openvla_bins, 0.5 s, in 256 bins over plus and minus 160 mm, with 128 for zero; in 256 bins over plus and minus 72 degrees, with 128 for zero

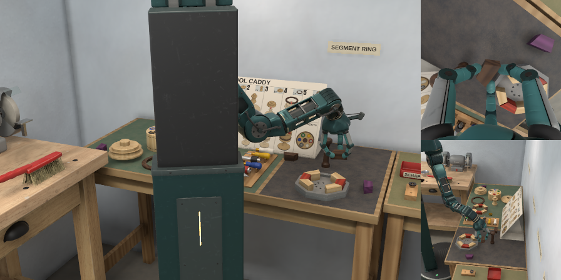R 451 44 1756, 20 88 43, -38 48 -79, 34, tips 0 -29 153, 20 12 152, -20 12 152. Base. Camera 760, -2 -94 -35

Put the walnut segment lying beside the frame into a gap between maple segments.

112 119 98 146 144 84 33 128 128 128 128 127 128 128 128 128 128 128 128
